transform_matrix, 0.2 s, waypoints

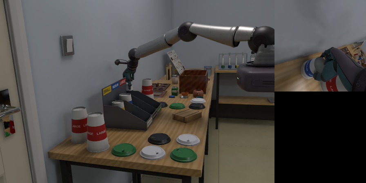R 790 -290 104, 0 0 -100, 65 -76 0, 39, tips 15 11 125, 15 85 126, 6 43 73, -10 40 65, -21 39 59. Base. Camera 229 1168 427, 31 -92 -22, -95 -31 -5
matrix: 0.763 0.646 0.001 0.790 0.646 -0.763 0.003 -0.290 0.003 -0.001 -1.000 0.104; gripper: 0.039; thumb: 0.015 0.011 0.125; index: 0.015 0.085 0.126; middle: 0.006 0.043 0.073; ring: -0.010 0.040 0.065; little: -0.021 0.039 0.059
base: 0.000 0.000 0.000

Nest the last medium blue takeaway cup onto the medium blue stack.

matrix: 0.763 0.646 0.001 0.788 0.646 -0.763 0.003 -0.289 0.003 -0.001 -1.000 0.118; gripper: 0.023; thumb: 0.016 0.014 0.125; index: 0.016 0.083 0.126; middle: 0.006 0.043 0.070; ring: -0.010 0.040 0.062; little: -0.021 0.039 0.056
